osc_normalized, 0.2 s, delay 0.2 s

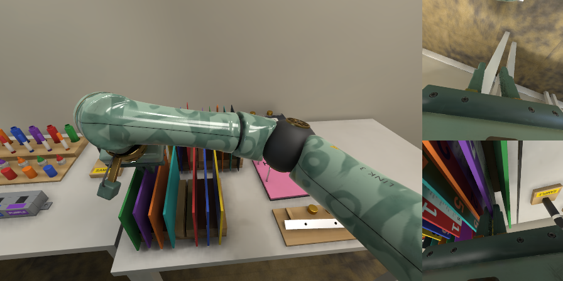R 515 64 1009, 41 -6 -91, 14 99 0, 5. L 294 149 662, 19 -22 -96, 8 97 -21, 28. Base. Head -12 37. Camera 172 -18 1337, 78 -17 -61, -21 -98 0

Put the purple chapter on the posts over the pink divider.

[0.015, -0.060, 0.244, 0.137, 0.020, 0.021, 0.99, 0.000, 0.000, 0.000, 0.000, 0.000, 0.000, 0.48, 0.000, 0.000, 0.000, 0.000, 0.000]
